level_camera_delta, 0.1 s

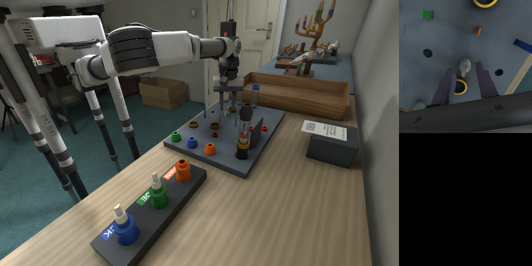R 98 326 703, 0 100 0, -100 0 7, 33. Camera 387, -2 54 84, 100 4 0

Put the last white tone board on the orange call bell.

R500522500500500500500
